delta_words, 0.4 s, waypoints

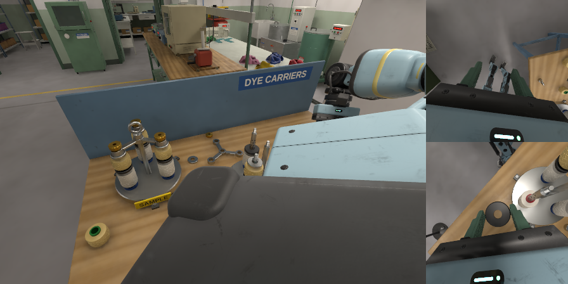R 358 370 459, -12 87 -48, -97 0 24, 54. L -386 260 -190, 0 100 -1, 11 1 99, 64. Base. Head -66 38. Camera 577, 0 61 79, 100 0 0

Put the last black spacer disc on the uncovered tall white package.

R left 81 up 51 near 2 ccw 5 close 10 L right 0 B500500500
